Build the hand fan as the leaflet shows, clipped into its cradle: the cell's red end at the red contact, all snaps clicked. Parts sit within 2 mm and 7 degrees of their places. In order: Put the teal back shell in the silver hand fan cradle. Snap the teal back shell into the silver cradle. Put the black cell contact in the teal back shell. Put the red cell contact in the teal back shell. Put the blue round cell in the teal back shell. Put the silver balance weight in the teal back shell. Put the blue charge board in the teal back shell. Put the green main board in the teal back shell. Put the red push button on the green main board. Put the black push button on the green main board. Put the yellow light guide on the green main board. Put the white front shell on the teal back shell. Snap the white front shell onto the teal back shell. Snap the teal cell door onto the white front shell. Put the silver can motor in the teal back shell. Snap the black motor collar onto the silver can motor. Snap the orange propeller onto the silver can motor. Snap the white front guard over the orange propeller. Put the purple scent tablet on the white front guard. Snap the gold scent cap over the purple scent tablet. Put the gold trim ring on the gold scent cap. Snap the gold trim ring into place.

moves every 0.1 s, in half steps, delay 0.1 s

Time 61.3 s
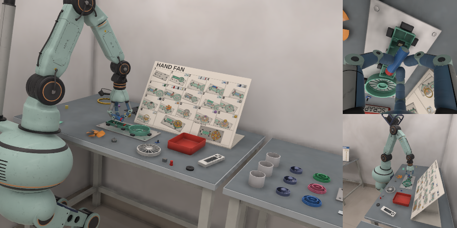C518 R451649684502600501560498580019t500480633i513509632m487509632e408516651

R503506497495484496500
hold
hold
hold
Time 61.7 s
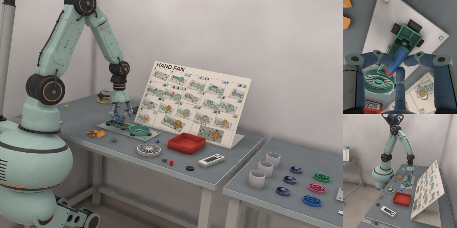C518 R452650684505600497550500587019t500480633i513509632m487509632e409517652

R501500498497498484500
R501500496494498468500t500503498m499498500
R501500496497498463500
R503502497498498465500
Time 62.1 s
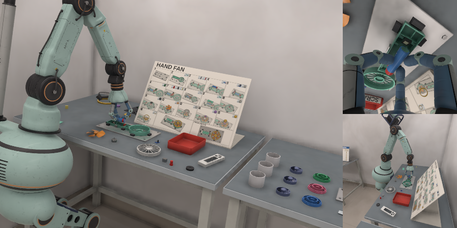C518 R452650683516599495549496587019t500480633i513509632m487509632e407516652

R503504499499496468500
R502504501500496470500
R502508501501498479500
R502512501
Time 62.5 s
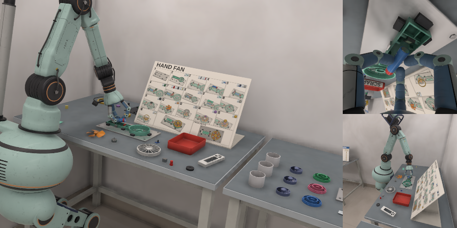C518 R453651683539592495545486588019t500480632i513509632m486509633e404516653

R502510501
R500506500
R497504501
R495502502
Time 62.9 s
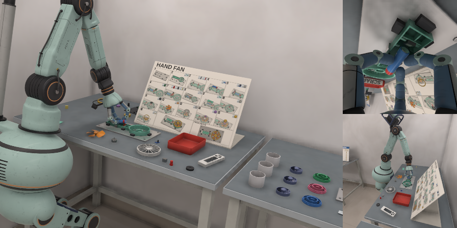C518 R453653683542591496544484588019t500480632i513509632m486509633e405517656

R494500504
R494500504
R495500502
R495500502501500503500
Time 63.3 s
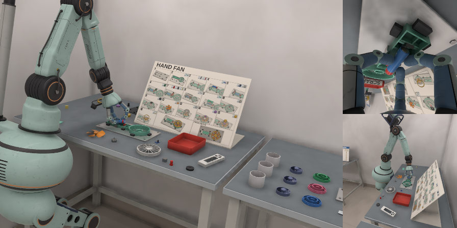C518 R452653684542591496544484588019t500480632i513509632m486509633e405517656

hold
hold
hold
R497500501499502497500
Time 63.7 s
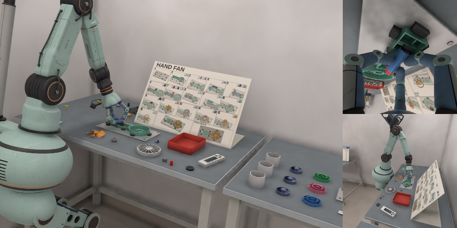C518 R451653684541591496544484588019t500480632i513509632m486509633e405517656

hold
R497502501501502498500
R497502501
hold
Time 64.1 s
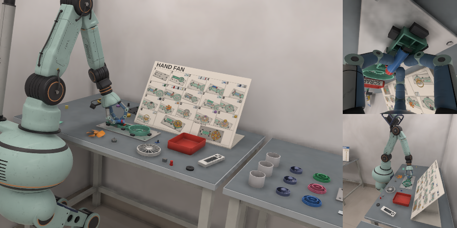C518 R451653684542590496545483588019t500480632i513509632m486509633e404517656

hold
hold
R501500498502500507500
R501500498505500515500
